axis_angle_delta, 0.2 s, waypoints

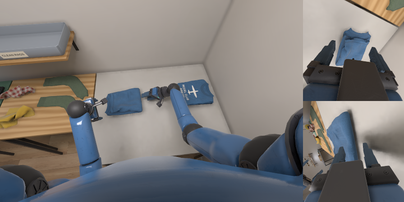R 583 -24 826, 22 75 -63, 0 -64 -77, 50. L 461 264 941, 42 0 -91, 89 18 42, 94. Base. Camera 96 -7 1641, 48 -5 -87, -11 -99 0

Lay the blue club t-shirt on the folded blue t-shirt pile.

right position: 0.0 0.7 -0.2; rotation: 0.00 0.02 1.00 0.5
left position: 0.0 0.0 0.0
base: 0.0 0.0 0.0
